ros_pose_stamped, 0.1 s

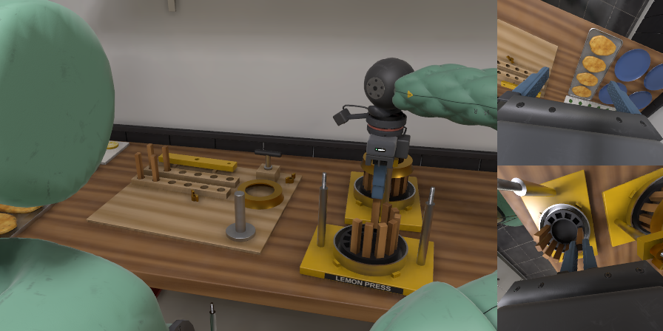R 673 -364 139, -1 0 -100, 98 -21 -1, 11. L 697 376 317, 0 0 -100, 0 100 0, 110. Camera -158 -247 582, 89 14 -43, 15 -99 -2
right_pose: {position: {x: 0.6729, y: -0.3638, z: 0.1392}, orientation: {x: -0.779, y: -0.627, z: 0.002, w: 0.003}}
right_gripper: {position: 0.0110}
left_pose: {position: {x: 0.6968, y: 0.3757, z: 0.3167}, orientation: {x: 0.000, y: -1.000, z: 0.000, w: 0.001}}
left_gripper: {position: 0.1100}

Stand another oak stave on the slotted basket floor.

right_pose: {position: {x: 0.6720, y: -0.3642, z: 0.1357}, orientation: {x: -0.782, y: -0.624, z: -0.002, w: 0.001}}
right_gripper: {position: 0.0000}
left_pose: {position: {x: 0.6968, y: 0.3758, z: 0.3166}, orientation: {x: 0.000, y: -1.000, z: 0.000, w: 0.001}}
